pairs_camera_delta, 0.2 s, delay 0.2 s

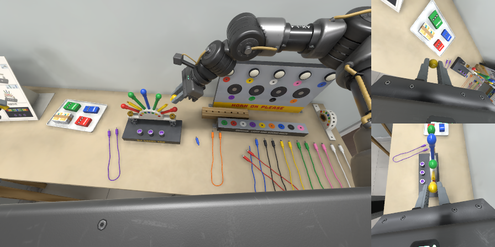R -39 -97 548, -62 38 68, -6 -90 44, 21. L -651 -65 515, 36 24 90, 85 -48 -21, 21. Base. Camera 639, 0 -54 -84

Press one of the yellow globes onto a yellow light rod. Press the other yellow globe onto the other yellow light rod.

R: position x=-8 y=+4 z=+7 rotation rx=+0.4 ry=-0.9 rz=+0.9 grip=-21 | L: position x=+106 y=-28 z=+11 rotation rx=+13.5 ry=+16.0 rz=+10.3 grip=-21 | base forward=+0 left=+0 turn_left=+0.0
